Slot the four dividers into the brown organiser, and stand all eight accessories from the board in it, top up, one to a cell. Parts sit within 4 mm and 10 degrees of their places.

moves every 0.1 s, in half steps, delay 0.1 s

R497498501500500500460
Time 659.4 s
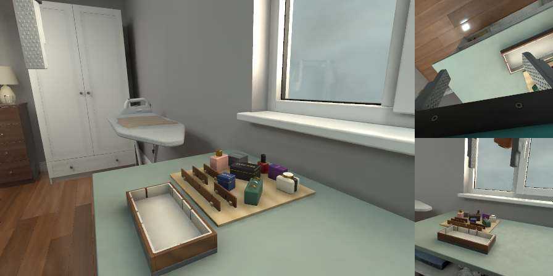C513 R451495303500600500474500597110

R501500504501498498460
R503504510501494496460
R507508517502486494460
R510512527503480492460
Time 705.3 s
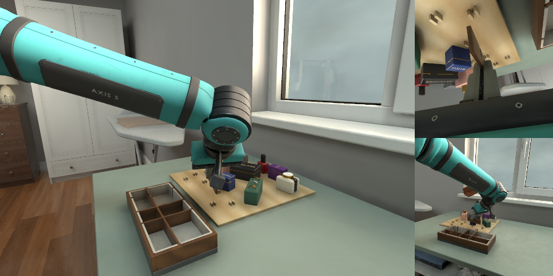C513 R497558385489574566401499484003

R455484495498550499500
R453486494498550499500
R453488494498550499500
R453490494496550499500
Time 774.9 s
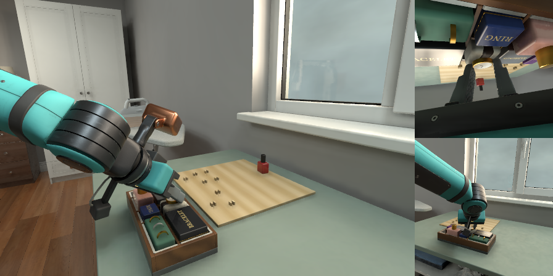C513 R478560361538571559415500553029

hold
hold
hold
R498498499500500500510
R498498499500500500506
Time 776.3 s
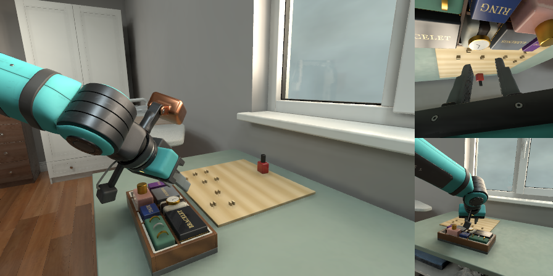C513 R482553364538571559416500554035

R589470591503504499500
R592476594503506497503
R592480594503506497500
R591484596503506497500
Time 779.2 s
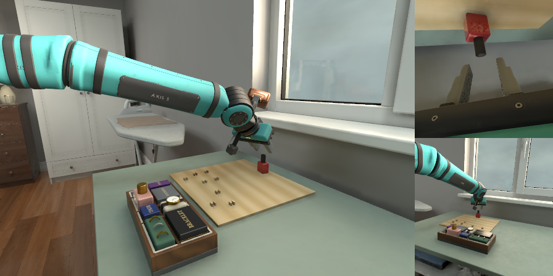C513 R543554428549566557424500565038

R499526497
R497520497
R497514497
R499508497
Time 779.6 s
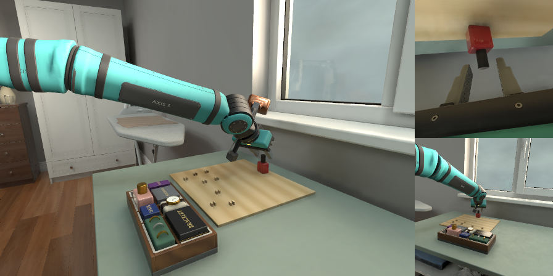C513 R543559428549566557424500565038

hold
hold
R498496499499500502471
hold
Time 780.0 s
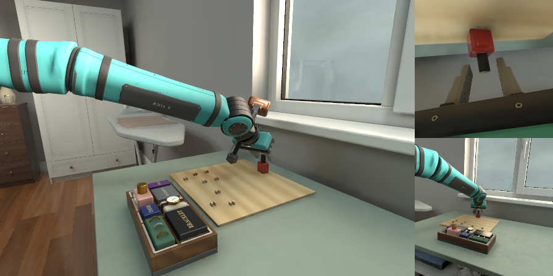C513 R543560428549566557424500565038

hold
hold
R496494499
R491480495501502498500
R482460490501508498500
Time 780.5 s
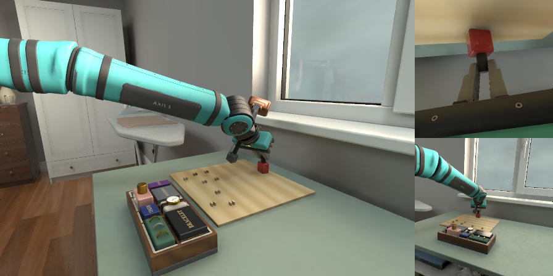C513 R543560428548567557424500565015

R463442478501518498500
R442434467500528500500
R420436455500536500500
R405442445500544500500
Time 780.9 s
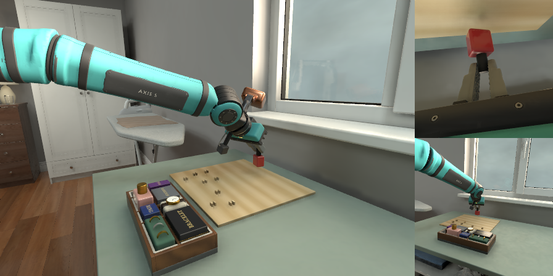C513 R537552425554566552431500572015

R396452440500548500500
R392460439500550500500
R392466439500550500500
R392472439500550500500
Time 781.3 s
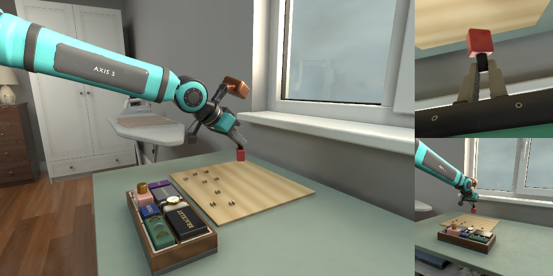C513 R520544415566566536453499588015

R392474439498550499500
R390478438498552499500
R389480435498552499500
R389484435500552500500
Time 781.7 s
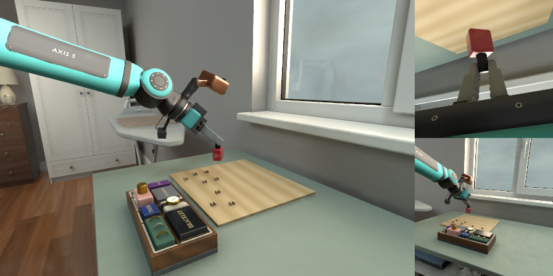C513 R503541405573566516479500598015

R389486435499552502500
R389490435499552502500
R387494437497552501500
R385496436497550501500
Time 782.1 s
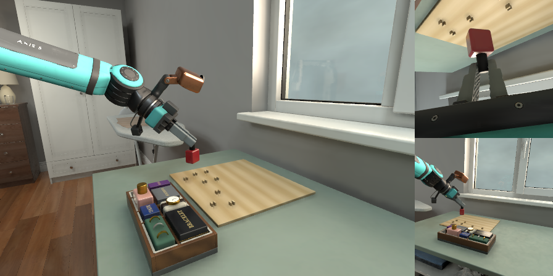C513 R485539394575566495508499600015

R385500436497550501500
R387504437499550502500
R394510441499548502500
R405516450499542502500
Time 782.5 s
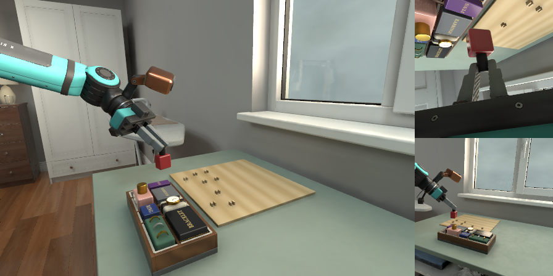C513 R467539384570566474535499594015

R425522461499534502500
R447528471499524502500
R470522483
hold
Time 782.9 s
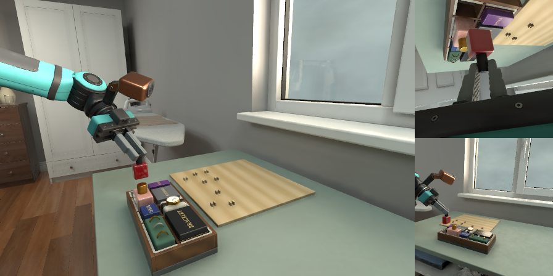C513 R455543377564566462552499586015

hold
R496498499
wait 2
R499508497497502501500
R499518497
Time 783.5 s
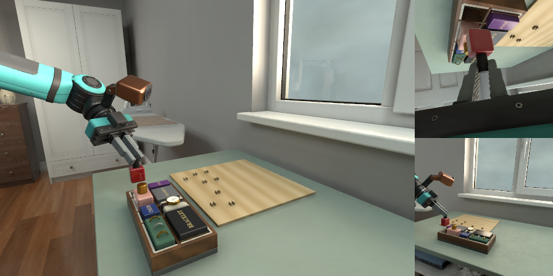C513 R454544377564567461553500585015

R498530499497502501500
R498536499
R498540499
R498540499
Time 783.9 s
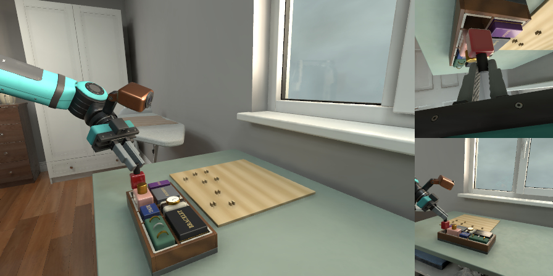C513 R454549377563566459553501584015

R498536499
R498532499
R499528497
R499522497
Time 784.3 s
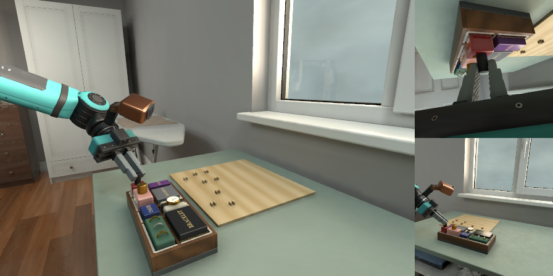C513 R454556377563566459554501584015

R499516497
R498510499
R498506499
hold
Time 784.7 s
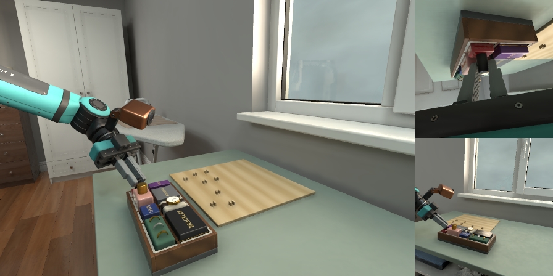C513 R454559377563566459554501584015

hold
hold
R499498497500500500510
R499498497500500500507
hold
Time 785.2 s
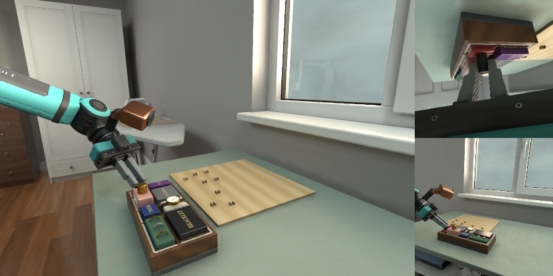C513 R454559377563567459554501584018

hold
R498494499
R498480499
R496458499
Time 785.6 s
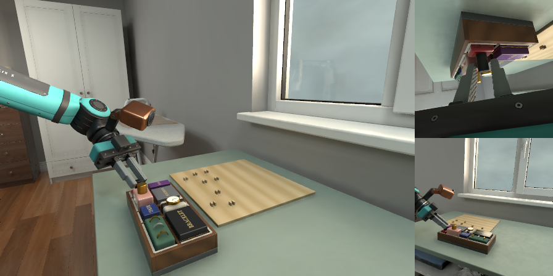C513 R454559377563567459554501584022

R489434494
R482412490
R464398483
R447392475
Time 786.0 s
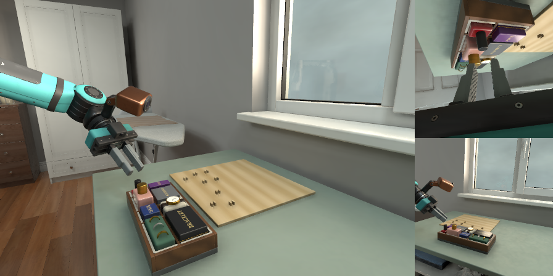C513 R452548376563567459553501585022

R427398466
R415414459500502500540
R413436459500502500540
R418456461500500500540
